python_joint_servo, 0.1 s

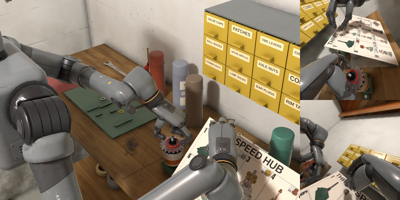R joints -10 22 41 120 109 -71 -56, 472 -359 1131, 62 55 -56, 40 39 83, 12, tips 17 32 124, 25 61 124, 6 61 124, -14 61 121. L joints 55 16 -68 106 35 -70 37, 453 -194 1019, 2 1 -100, -56 83 0, 28, tips 18 -15 108, 27 -77 109, 6 -43 70, -13 -41 62. Torso joints 753. Base. Camera -139 -918 1780, 48 69 -54, 80 -60 -5
right.servo_j([-0.181, 0.382, 0.711, 2.099, 1.903, -1.242, -0.983])
right.gripper.move(0.012)
right.move_thumb(0.017, 0.032, 0.124)
right.move_index(0.025, 0.061, 0.124)
right.move_middle(0.006, 0.061, 0.124)
right.move_ring(-0.014, 0.061, 0.121)
left.servo_j([0.957, 0.284, -1.185, 1.842, 0.606, -1.229, 0.644])
left.gripper.move(0.028)
left.move_thumb(0.018, -0.015, 0.108)
left.move_index(0.027, -0.077, 0.109)
left.move_middle(0.006, -0.043, 0.070)
left.move_ring(-0.013, -0.041, 0.062)
torso.move(0.753)
base.move(0.000, 0.000, 0.000)

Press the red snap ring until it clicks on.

right.servo_j([-0.181, 0.382, 0.711, 2.098, 1.904, -1.243, -0.983])
right.move_thumb(0.017, 0.032, 0.123)
right.move_index(0.025, 0.061, 0.125)
right.move_middle(0.006, 0.061, 0.125)
left.servo_j([0.955, 0.286, -1.171, 1.848, 0.622, -1.227, 0.642])
left.gripper.move(0.022)
left.move_thumb(0.017, -0.020, 0.108)
left.move_index(0.026, -0.072, 0.109)
left.move_middle(0.006, -0.044, 0.075)
left.move_ring(-0.013, -0.040, 0.066)
